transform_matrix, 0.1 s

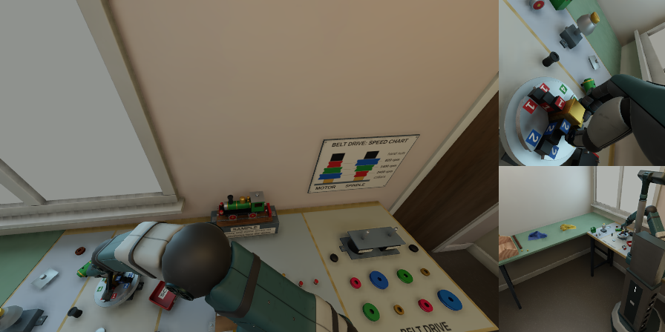R 281 637 85, 23 -4 -97, 3 100 -3, 24, tips 15 28 124, 24 67 126, 7 66 125. Base. Camera 27 171 744, 80 -2 -61, -3 -100 0
matrix: -0.973 0.025 0.231 0.281 0.017 0.999 -0.035 0.637 -0.232 -0.030 -0.972 0.085; gripper: 0.024; thumb: 0.015 0.028 0.124; index: 0.024 0.067 0.126; middle: 0.007 0.066 0.125
base: 0.000 0.000 0.000

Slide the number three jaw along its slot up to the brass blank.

matrix: -0.972 0.026 0.233 0.285 0.018 0.999 -0.036 0.638 -0.233 -0.030 -0.972 0.096; gripper: 0.023; index: 0.024 0.066 0.125
